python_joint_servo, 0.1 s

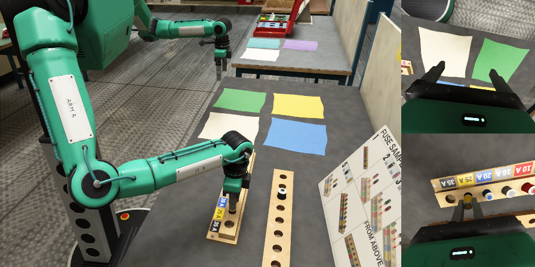R joints 20 31 -44 92 37 -86 47, 504 -227 875, 0 1 -100, 15 99 1, 21. L joints -4 52 -3 112 52 -97 10, 428 458 1022, 1 0 -100, 16 99 0, 110. Torso joints 886. Base. Camera 501 -901 1555, -11 84 -54, 99 12 -3
right.servo_j([0.353, 0.546, -0.769, 1.607, 0.638, -1.505, 0.812])
right.gripper.move(0.021)
left.servo_j([-0.077, 0.903, -0.050, 1.959, 0.900, -1.690, 0.174])
left.gripper.move(0.110)
torso.move(0.886)
base.move(0.000, 0.000, 0.000)

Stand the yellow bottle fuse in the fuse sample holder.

right.servo_j([0.350, 0.541, -0.772, 1.593, 0.634, -1.492, 0.808])
right.gripper.move(0.016)
